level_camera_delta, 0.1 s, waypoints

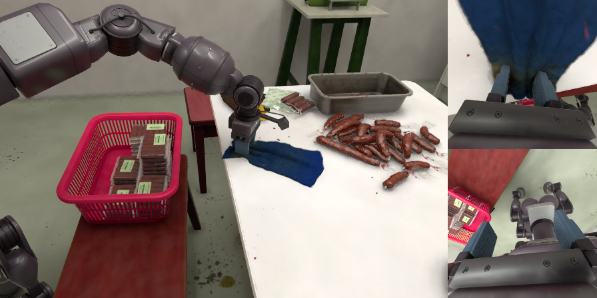R -455 306 327, 0 100 0, -60 0 -80, 94. L 74 563 753, 1 100 0, -40 1 -92, 39. Camera 578, 1 61 79, 100 -2 0

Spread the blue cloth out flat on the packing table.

R501500501500500500500 L496503521500497500499
